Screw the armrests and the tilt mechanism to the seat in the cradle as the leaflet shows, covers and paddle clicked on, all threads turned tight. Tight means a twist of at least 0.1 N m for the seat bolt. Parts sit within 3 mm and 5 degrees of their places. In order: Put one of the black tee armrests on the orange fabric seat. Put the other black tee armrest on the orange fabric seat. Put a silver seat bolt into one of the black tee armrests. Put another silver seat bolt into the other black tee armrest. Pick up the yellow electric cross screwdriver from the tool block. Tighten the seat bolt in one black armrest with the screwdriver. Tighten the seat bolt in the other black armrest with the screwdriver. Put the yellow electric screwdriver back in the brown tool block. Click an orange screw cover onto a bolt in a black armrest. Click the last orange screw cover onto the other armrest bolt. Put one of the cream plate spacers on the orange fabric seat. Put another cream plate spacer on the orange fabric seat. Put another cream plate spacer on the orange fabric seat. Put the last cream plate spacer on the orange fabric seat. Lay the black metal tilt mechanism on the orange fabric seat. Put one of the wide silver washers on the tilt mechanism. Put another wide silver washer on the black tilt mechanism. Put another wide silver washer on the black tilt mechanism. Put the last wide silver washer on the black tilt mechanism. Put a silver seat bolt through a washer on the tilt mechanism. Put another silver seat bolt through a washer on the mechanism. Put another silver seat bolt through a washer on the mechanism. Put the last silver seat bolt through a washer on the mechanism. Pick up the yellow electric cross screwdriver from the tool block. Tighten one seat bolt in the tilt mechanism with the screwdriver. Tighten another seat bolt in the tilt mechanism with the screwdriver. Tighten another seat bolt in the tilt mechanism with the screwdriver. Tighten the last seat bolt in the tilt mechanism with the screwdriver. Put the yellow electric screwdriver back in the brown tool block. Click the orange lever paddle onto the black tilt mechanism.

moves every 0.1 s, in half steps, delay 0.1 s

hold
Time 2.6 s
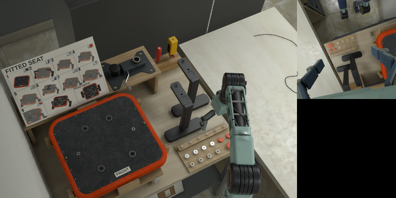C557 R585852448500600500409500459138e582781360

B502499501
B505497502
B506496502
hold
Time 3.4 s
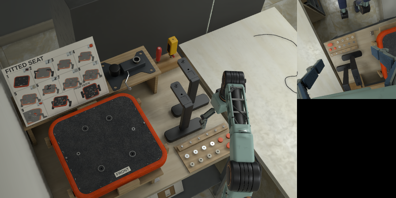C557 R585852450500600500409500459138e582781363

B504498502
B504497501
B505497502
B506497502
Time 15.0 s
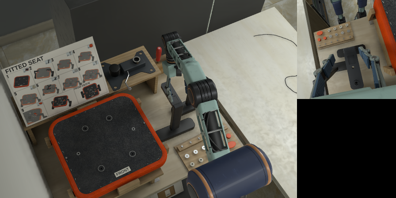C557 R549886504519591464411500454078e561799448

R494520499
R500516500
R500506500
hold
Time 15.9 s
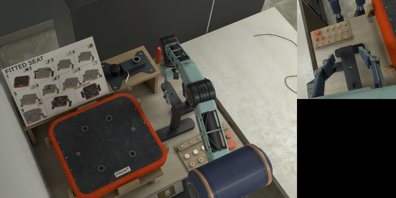C557 R548892503518591463410500456078e560802450

R500528500
R500526500
R500518500
R500510500
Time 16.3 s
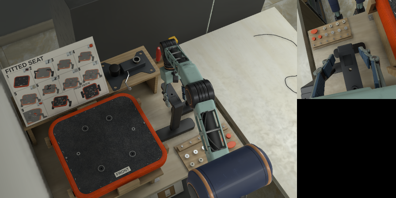C557 R548899504518591464410500457078e560804451

hold
R500502500
hold
hold
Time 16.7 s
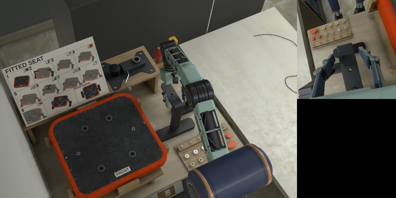C557 R548900504518591464410500457078e559805451

R500500500500502500460
R500500500500502500460
R500500500500500500460
R500500500500500500466
hold
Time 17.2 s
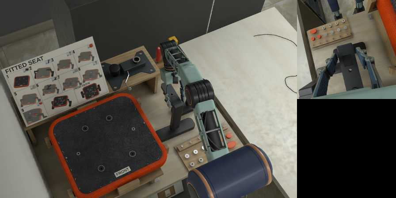C557 R548900504517591464410500457055e560805451

hold
hold
hold
R501478498
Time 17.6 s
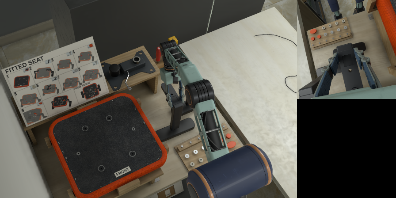C557 R548900504517591464409500457048e560805451

R503450495
R510422483500508500500
R518406471500518500500
R524400463500524500500
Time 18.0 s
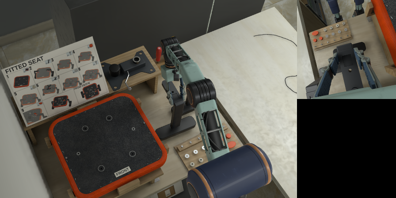C557 R548891502516592463408500460047e561799448

R527396457498526499500
R528398455498524499500
R528398455498524499500
R526398455498524499500
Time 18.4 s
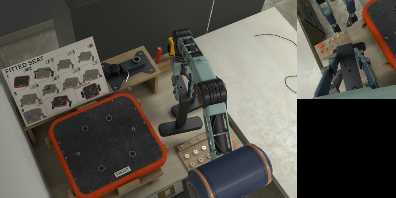C557 R554870493509592461403500478047e567784438

R521400455498526499500
R508402451500528500500
R491404445500530500500
R460418444500530500500
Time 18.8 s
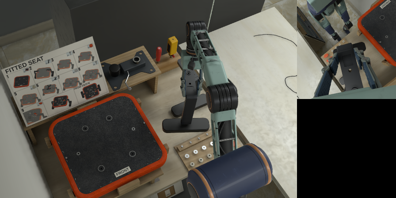C557 R559848483501592460400500498047e572772425

R433438444498530499500
R411462449498526499500
R403480457499522502500
R394490461499520502500
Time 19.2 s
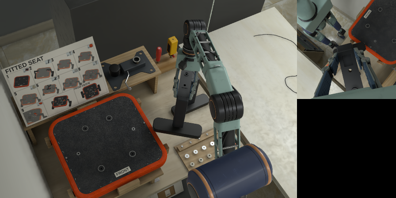C557 R546835471493592461402501520047e572766413

R396494462497520501500
R394498461497520501500
R395498464499520502500
R396496462499520502500
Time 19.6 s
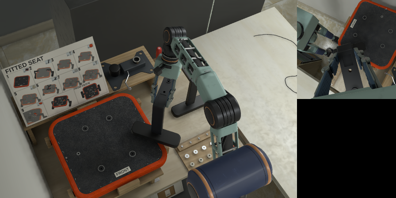C557 R523834462486592462407501536047e568764408

R396496462499520502500
R396496462499520502500
R395496464499520502500
R394496466499520502500
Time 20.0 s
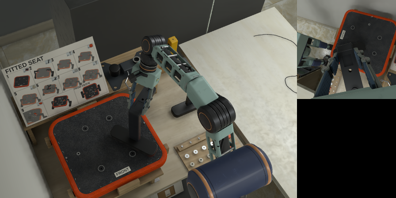C557 R500834453481592465413501550047e563764405

R396498467499520502500
R395498464499520502500
R397498465499518502500
R394496466501520503500
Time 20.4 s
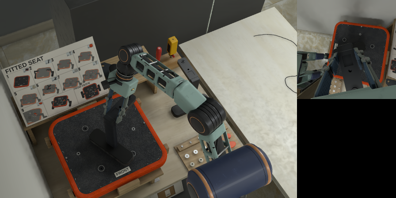C557 R477835445476592468422501562047e555766405

R395498469501520503500
R396496467499520502500
R394496468499520502500
R395498469500520504500
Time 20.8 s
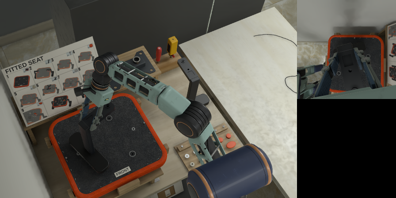C557 R454835437472592473432501573047e544771405

R395498469500520504500
R398496468498520504500
R401498471499518502500
R415498473500516504500
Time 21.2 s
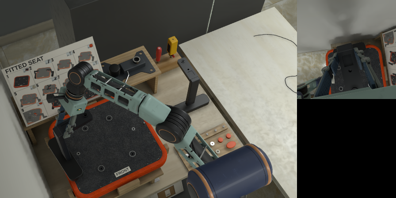C557 R431835429468592477444501583047e530781404

R432496479500514504500
R458490487500508504500
R476494495501504503500
R487494499
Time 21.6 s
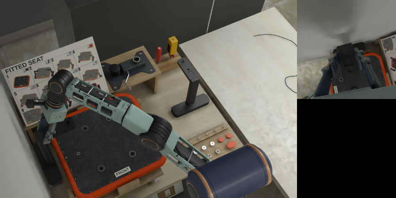C557 R416835424466592481453501588047e517794404

hold
R503494499499500502500
hold
hold
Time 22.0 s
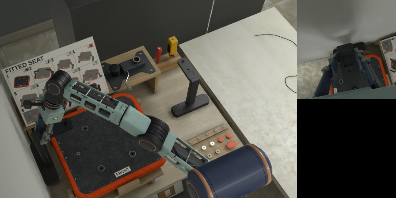C557 R414835424465592481453500588047e516795404

R502496501
hold
R502508501
R504528500499500502500
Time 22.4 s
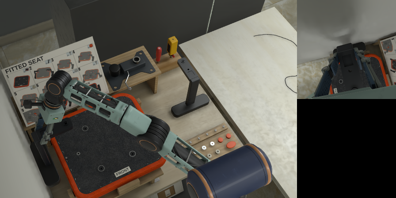C557 R414835424465592481453500588047e517795404

R507552499497502501500
R509572500
R506588501
R504592500
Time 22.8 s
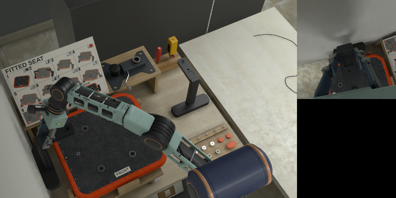C557 R415847424463591481454500589047e521789403

R503594499
R504594502
R500588509
R495588520
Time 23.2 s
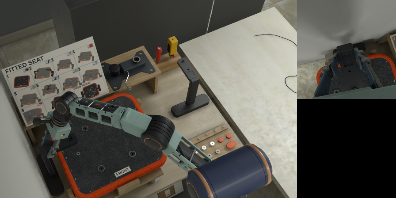C557 R415869424463591481454500589047e520790403

R490578531
R489562537
R491544533
R493528523
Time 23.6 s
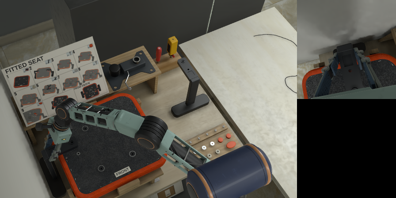C557 R413887430464591481454501589047e515800408

R496512514
hold
R502496501
R503496499499500502500
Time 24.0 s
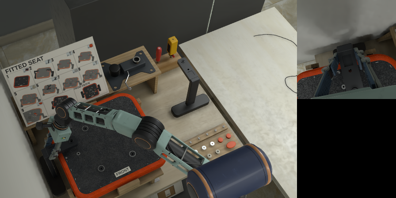C557 R411892434464591481454501589047e513805410

hold
R500494500
R500494500
hold
